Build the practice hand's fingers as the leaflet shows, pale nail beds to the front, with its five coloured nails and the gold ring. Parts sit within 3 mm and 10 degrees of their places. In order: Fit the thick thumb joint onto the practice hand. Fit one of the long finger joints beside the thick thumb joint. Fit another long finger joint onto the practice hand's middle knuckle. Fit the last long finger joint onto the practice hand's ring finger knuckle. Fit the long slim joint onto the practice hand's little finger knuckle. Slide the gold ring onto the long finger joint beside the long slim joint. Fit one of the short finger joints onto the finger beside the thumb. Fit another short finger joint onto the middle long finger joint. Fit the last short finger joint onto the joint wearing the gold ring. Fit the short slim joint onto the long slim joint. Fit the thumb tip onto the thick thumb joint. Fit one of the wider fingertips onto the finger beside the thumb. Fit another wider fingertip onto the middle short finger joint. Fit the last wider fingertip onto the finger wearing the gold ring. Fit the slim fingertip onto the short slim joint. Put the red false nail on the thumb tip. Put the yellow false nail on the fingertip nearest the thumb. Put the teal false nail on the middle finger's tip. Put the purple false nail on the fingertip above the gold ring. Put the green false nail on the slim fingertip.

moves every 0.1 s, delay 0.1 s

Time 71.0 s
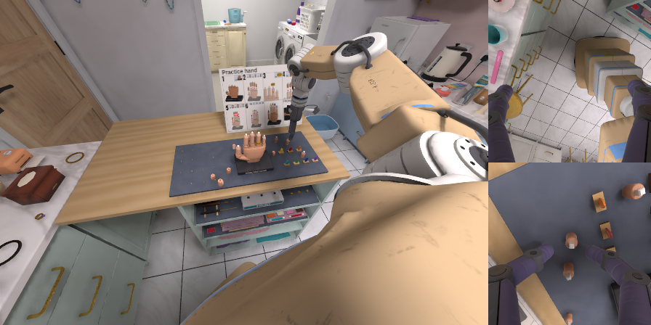C549 R551616399500600500481500402036t500474646i500526647e562530348 L396550235500600500576500565126t500575646i500426647e399482180 E460548

R498521497t500505500i500495500e495518503
R499518498t500505500i500495500
R500514498t500505500i500495500
R499507498t500505500i500495500
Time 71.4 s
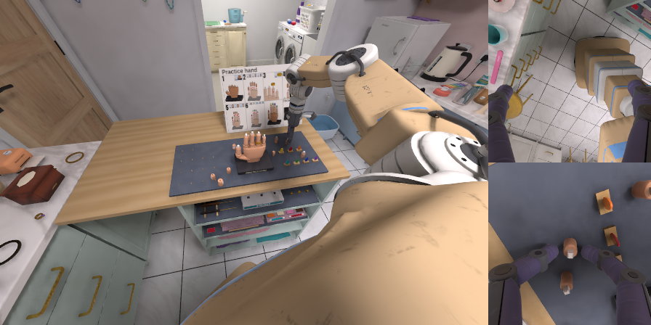C549 R551624399500600499482499402022t500481646i500519647e561536348 L396549235500600500576500565126t500575646i500426647e399481180 E460548

R500503498t500505500i500495500
Rt500505500i500495500
R500498498t500501499i500498499
R500497498t500505497i500491496
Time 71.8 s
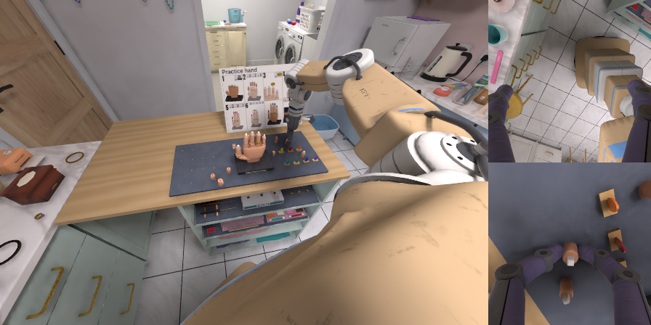C549 R550626399500600499482499402014t500485646i500516647e561536348 L396549235500600500576500565126t500575646i500426647e399482180 E460548

R500494498t500510495i500484493
R500489498t500513495i500481492
R499481497501499500500
R496474495500498500500
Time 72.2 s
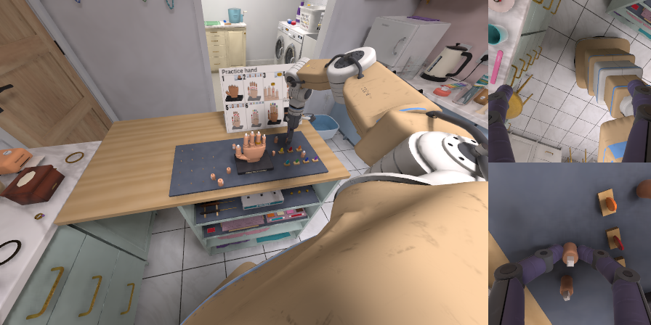C549 R550623399500600500482500402012t500486645i500514646e563534348 L396549235500600500576500565126t500575646i500426647e399481180 E460548

R489466491500497500500
R482460486500495500500
R476460482500494500500
R472461479499493500500e497476496
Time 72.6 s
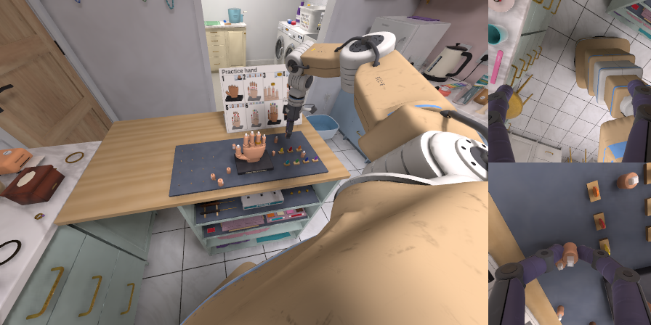C549 R545610395500600501487500401012t500486645i500514646e566525346 L396549235500600500576500565126t500575646i500426647e399481180 E460548

R468463477499492500500e492474496
R466464475499492500500e489473495
R465468475499492500500e485473494
R464470474499492500500e482475494
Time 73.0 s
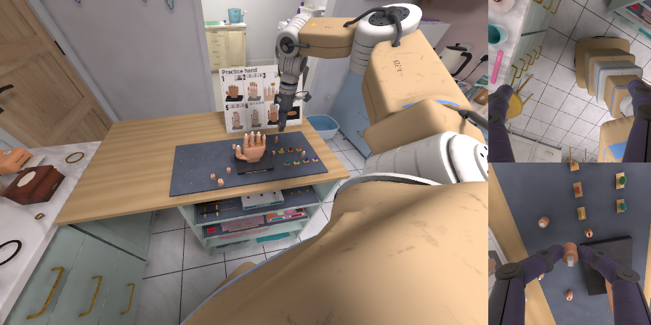C549 R532595386500600500498500400012t500486645i500514646e564514344 L396549235500600500576500565126t500575646i500426647e399482180 E460548

R462471473499492500500e479475493
R461474473499492500500e476478493
R461477473499493500500e475479492
R461480472499493500500e474480491
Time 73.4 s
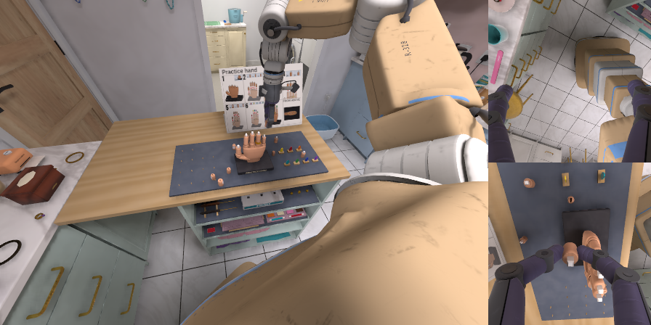C549 R516584376500600500510500400012t500486645i500514646e555504341 L396549235500600500576500565126t500575646i500426647e399481181 E460548

R465486475500494500500e476487493
R470494479500495501500e479494496
R479502485499497501500
R489506491499498501500
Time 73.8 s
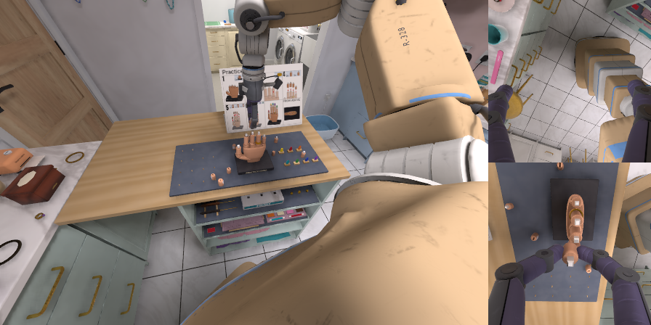C549 R502580367500600500518500402012t500486645i500514646e548500339 L396549235500600500576500565126t500575646i500426647e399481181 E460548

R496506496
R500502498
hold
hold
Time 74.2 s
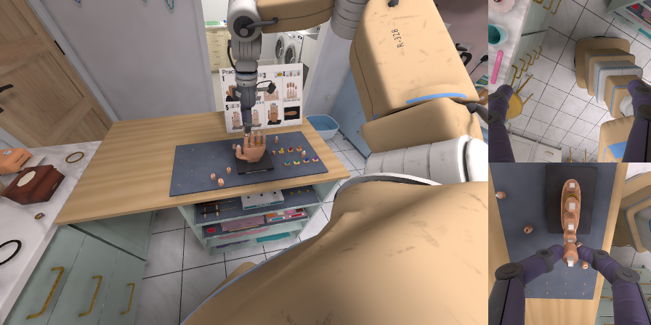C549 R500582365500600500519499402012t500486645i500514646e547501339 L396549235500600500576500565126t500575646i500426647e399482180 E460548

hold
hold
R501499500
hold
hold
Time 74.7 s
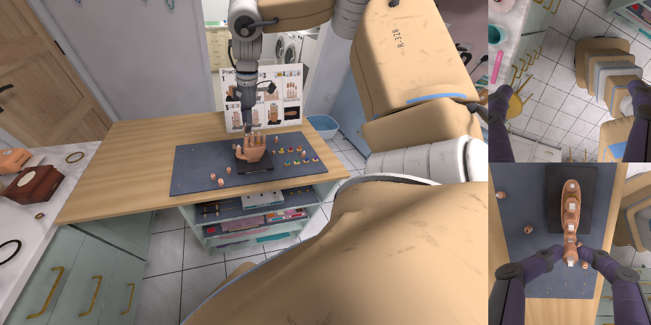C549 R501582366500600499519499402012t500486645i500514646e547501339 L396549235500600500576500565126t500575646i500426647e399482180 E460548

R501499499
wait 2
R501500499
R501502498
R502504498
R502505498
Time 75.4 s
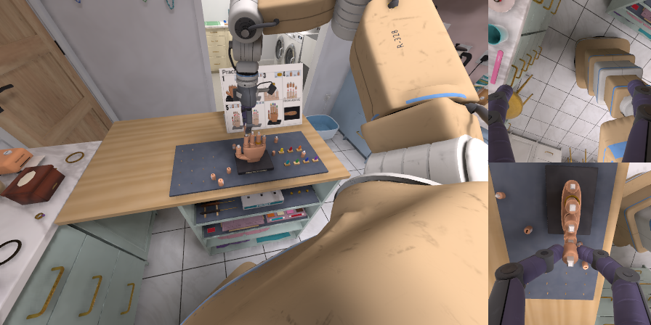C549 R501584365500600499519499402012t500486645i500514646e548502340 L396549235500600500576500565126t500575646i500426647e399482180 E460548

R501505499
R500504499
R500504499
R501505498
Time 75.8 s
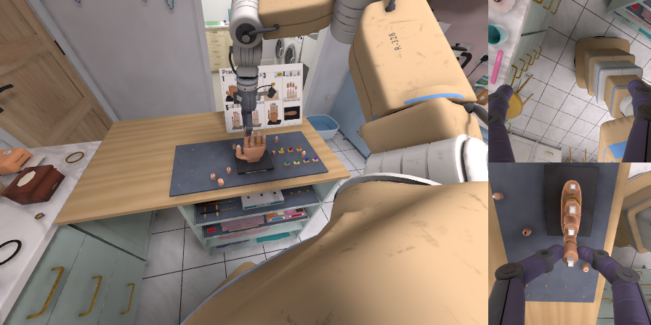C549 R501586365500600499519499402012t500486645i500514646e548503340 L396549235500600500576500565126t500575646i500426647e399482180 E460548

R501504498
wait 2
Rt500511496i500483493
Rt500505498i500492497
Rt500499500i500501500
Rt500498500i500502500
Rt500496500i500504500
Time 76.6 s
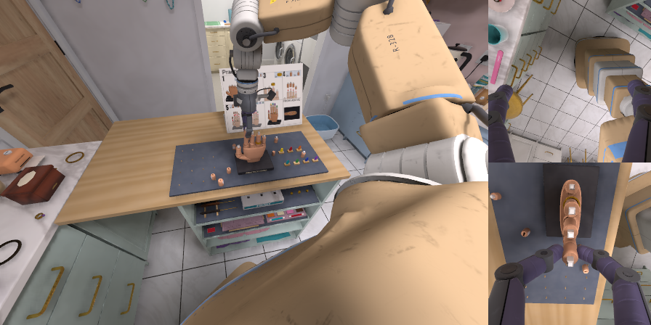C549 R501587365500600499519499402014t500485646i500516646e548504341 L396549235500600500576500565126t500575646i500426647e399482181 E460548

Rt500489500i500510500
hold
hold
hold
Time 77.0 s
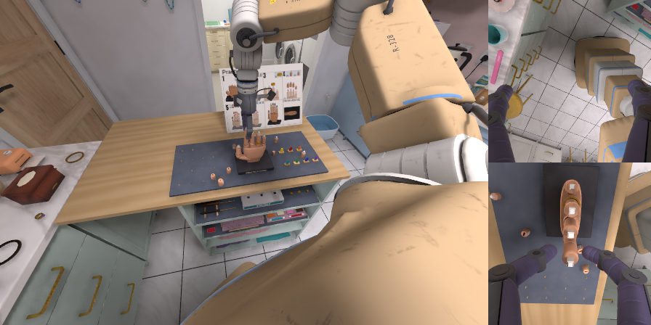C549 R501587365500600499519499402033t500475646i500524646e548504341 L396549235500600500576500565126t500575646i500426647e399482180 E460548

R501493499
R501484499
R503478501
R506478504
